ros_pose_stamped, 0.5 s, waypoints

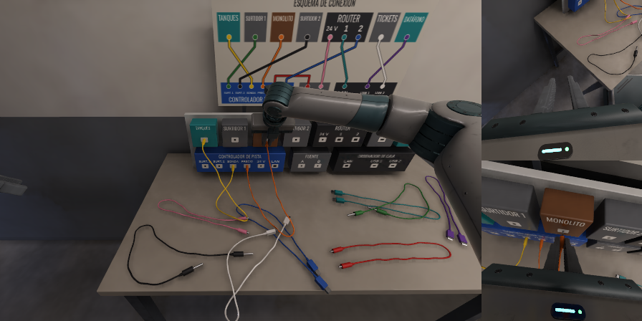R 789 -98 200, 57 0 -82, 0 -100 1, 11. L 502 555 245, 47 -33 -82, -57 -82 0, 30. Base. Head 0 36. Camera 140 1 588, 81 0 -59, 0 -100 0
right_pose: {position: {x: 0.7893, y: -0.0977, z: 0.2004}, orientation: {x: 0.954, y: 0.003, z: 0.300, w: 0.002}}
right_gripper: {position: 0.0106}
left_pose: {position: {x: 0.5024, y: 0.5554, z: 0.2446}, orientation: {x: 0.911, y: -0.282, z: 0.286, w: 0.091}}
left_gripper: {position: 0.0296}
base: {forward: 0.0000, left: 0.0000, turn_left: 0.000}
head: {pan: -0.002, tilt: 0.628}

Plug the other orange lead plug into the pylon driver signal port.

right_pose: {position: {x: 0.8042, y: -0.0979, z: 0.2007}, orientation: {x: 0.954, y: 0.003, z: 0.301, w: 0.002}}
right_gripper: {position: 0.0002}
left_pose: {position: {x: 0.5027, y: 0.5550, z: 0.2445}, orientation: {x: 0.911, y: -0.282, z: 0.286, w: 0.091}}
left_gripper: {position: 0.0302}
base: {forward: 0.0000, left: 0.0007, turn_left: 0.000}
